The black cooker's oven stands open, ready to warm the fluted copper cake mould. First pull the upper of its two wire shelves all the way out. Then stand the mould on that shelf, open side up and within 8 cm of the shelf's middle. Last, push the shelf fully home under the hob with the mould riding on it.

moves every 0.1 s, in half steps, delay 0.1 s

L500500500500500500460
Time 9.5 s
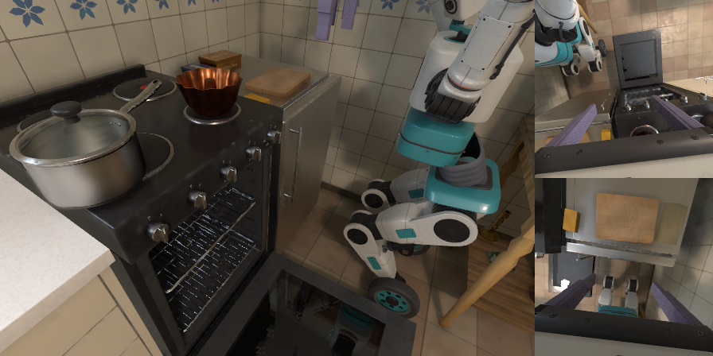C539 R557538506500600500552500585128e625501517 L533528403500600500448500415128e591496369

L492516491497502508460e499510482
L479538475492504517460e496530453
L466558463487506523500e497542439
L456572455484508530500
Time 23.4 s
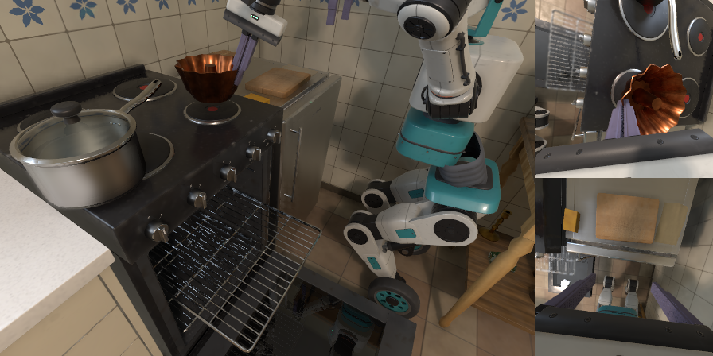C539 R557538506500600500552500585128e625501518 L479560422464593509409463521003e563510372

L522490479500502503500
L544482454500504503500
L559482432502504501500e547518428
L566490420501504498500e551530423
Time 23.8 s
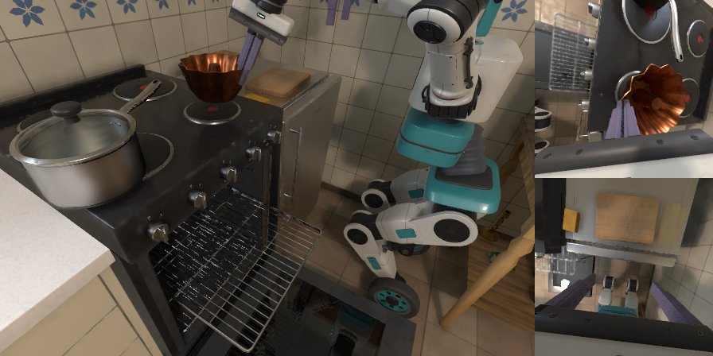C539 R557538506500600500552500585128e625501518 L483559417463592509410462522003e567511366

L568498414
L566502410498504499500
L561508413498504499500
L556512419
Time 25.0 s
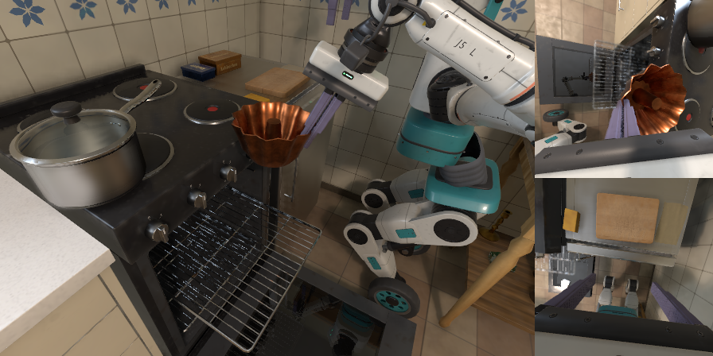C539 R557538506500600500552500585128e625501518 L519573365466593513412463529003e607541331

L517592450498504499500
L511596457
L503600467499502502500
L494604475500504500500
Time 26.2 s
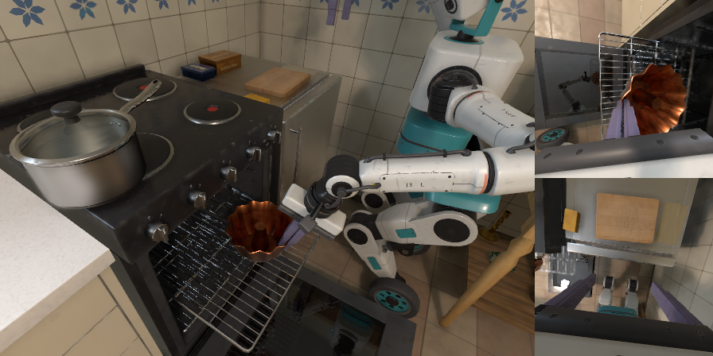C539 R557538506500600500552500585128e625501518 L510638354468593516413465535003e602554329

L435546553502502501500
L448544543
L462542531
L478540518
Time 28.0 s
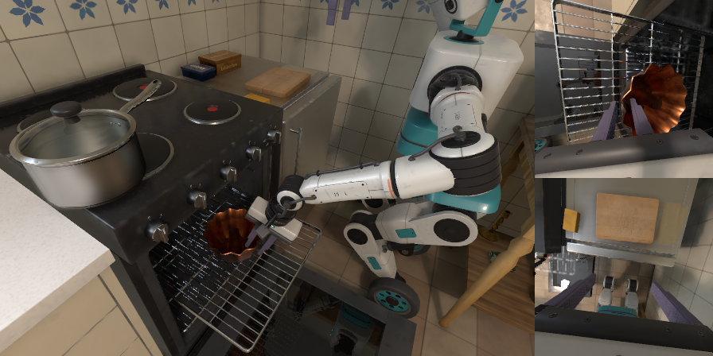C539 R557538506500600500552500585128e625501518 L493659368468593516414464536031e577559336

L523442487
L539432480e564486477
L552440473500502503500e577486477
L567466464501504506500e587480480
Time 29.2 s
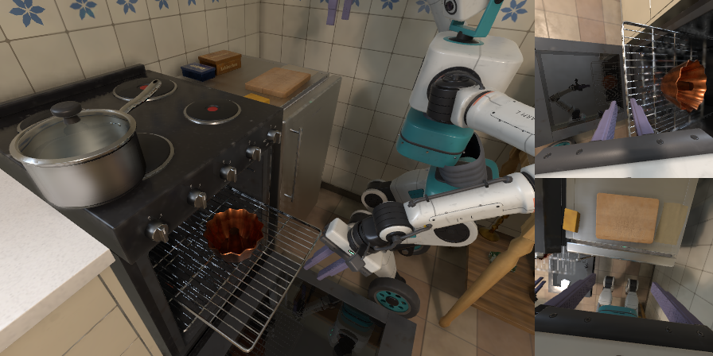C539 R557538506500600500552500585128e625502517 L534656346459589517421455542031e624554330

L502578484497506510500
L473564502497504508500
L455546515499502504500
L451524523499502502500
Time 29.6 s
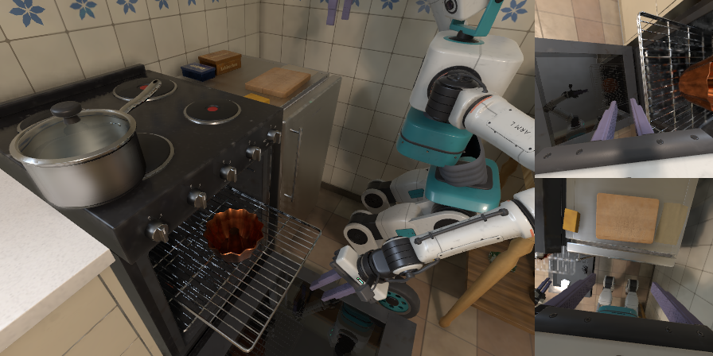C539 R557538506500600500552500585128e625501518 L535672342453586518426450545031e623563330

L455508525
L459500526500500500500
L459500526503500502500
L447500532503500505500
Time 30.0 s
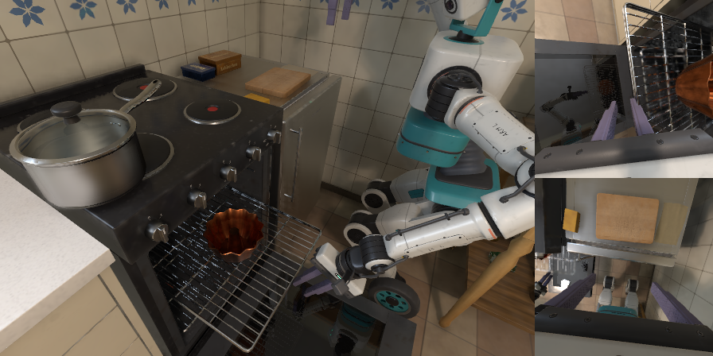C539 R557538506500600500552500585128e625501518 L525675348452586518427450546031e610563329

L435500540504500508500
L420502549506500512500
L415502553509500515500
L434500542507500511500e448514515
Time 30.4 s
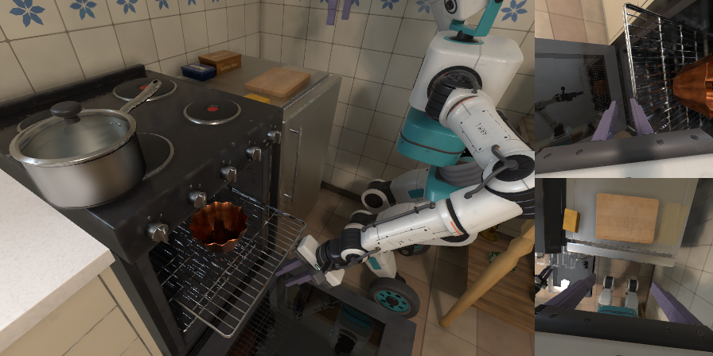C539 R557538506500600500552500585128e625501518 L512675356447582521430444544031e597565330

L463500524503500505500e473508509
L479500514503500502500e484506508
L479500514502500504500e485508506
Re502496501 L476500517502500504500
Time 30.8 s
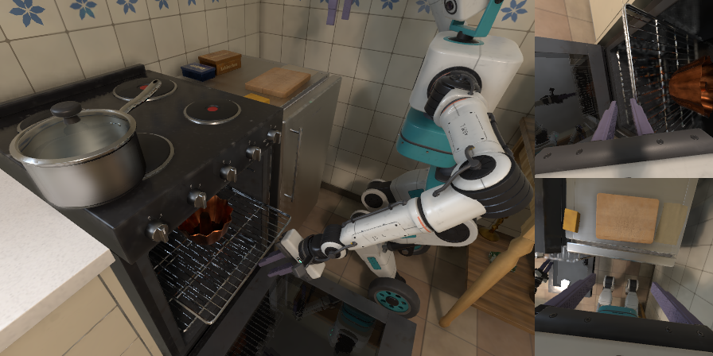C539 R557538506500600500552500585128e625502517 L501676363443579524433439542031e588567332

L478500515502500504500
L478498518503502502500e471496508
Re502500501 L479500517503500502500e455480515
L459500526503500505500e433482526
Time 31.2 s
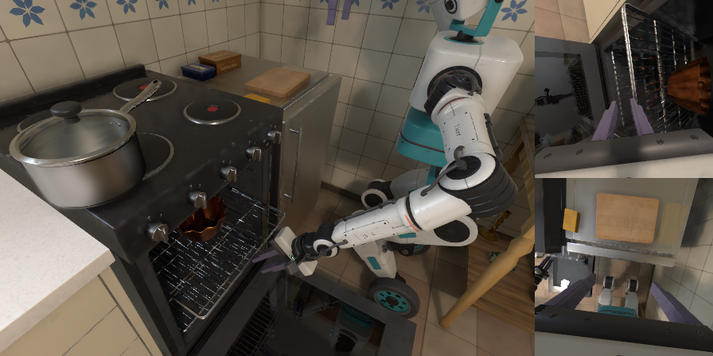C539 R557538506500600500552500585128e625501518 L496676366441577525435436541030e583567334

L429504541504498511500
L413504551506498512500e409502553
Re497506498 L419502548505500509500e431516548
L435502540505500507500e456520536
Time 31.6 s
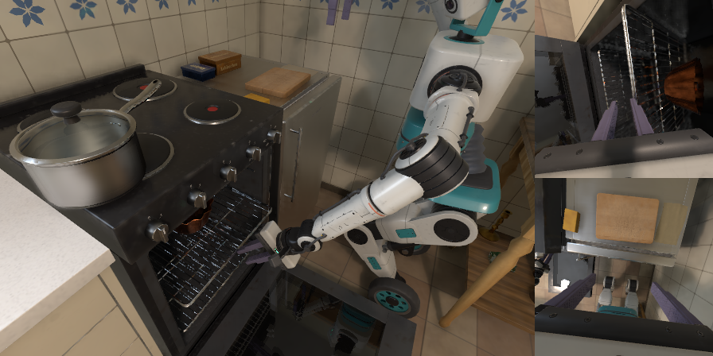C539 R557538506500600500552500585128e625501518 L483676374436571528439430538031e566565343

L447502535503500505500e465522531
L458502530502500504500e477518523
L469500519502500504500
L480500512
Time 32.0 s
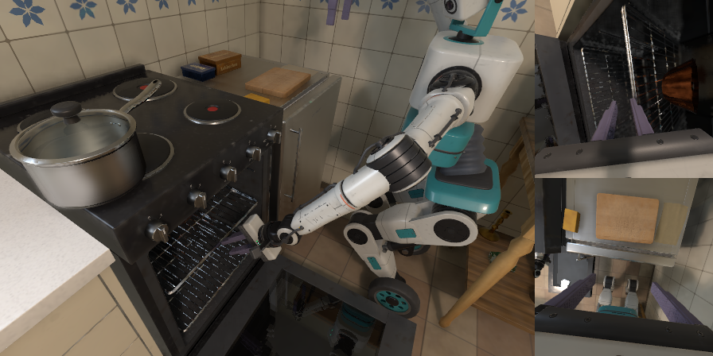C539 R557538506500600500552500585128e625501518 L471676382433568530442427536031e558570349

hold
hold
L517496488500500500521
L545492472
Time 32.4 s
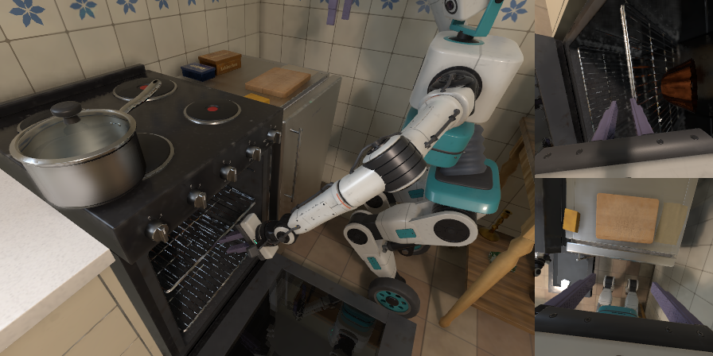C539 R557538506500600500552500585128e625501518 L469676383432567530443426536030e558570350

L568488457
L576486453
L576486453
L573488456
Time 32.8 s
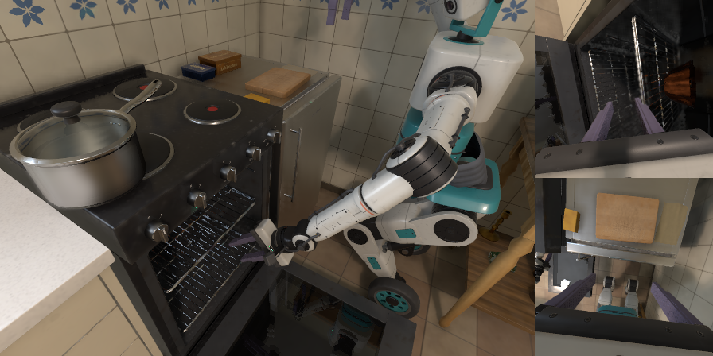C539 R557538506500600500552500585128e625502518 L482674375432567530443426536051e567566342

L564490461
L551492471
L528496484
L509500495
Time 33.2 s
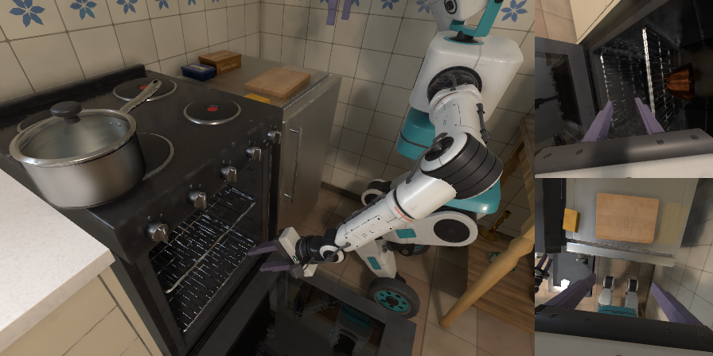C539 R557538506500600500552500585128e625502517 L496671366432567530443426536051e577561336

hold
hold
hold
hold
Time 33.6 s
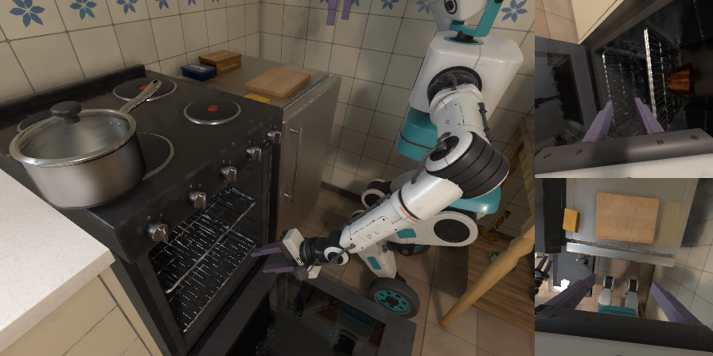C539 R557538506500600500552500585128e625502517 L497671365432567530443426536051e578560336

hold
hold
hold
hold
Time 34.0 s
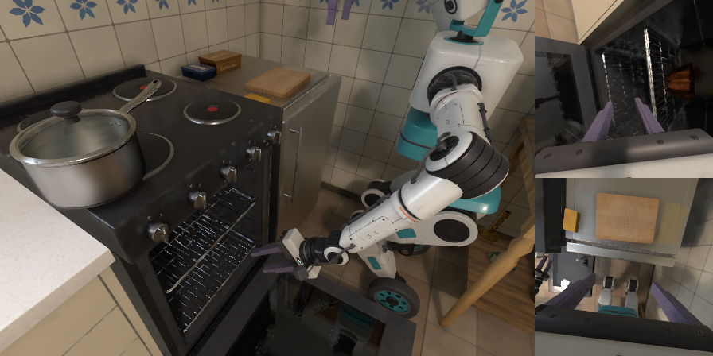C539 R557538506500600500552500585128e625502518 L497671365432567530443426536051e578560336

hold
hold
hold
hold
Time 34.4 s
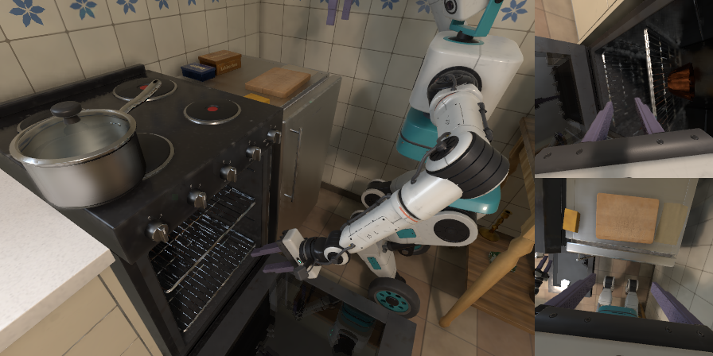C539 R557538506500600500552500585128e625502518 L497671365432567530443426536051e578560336

done
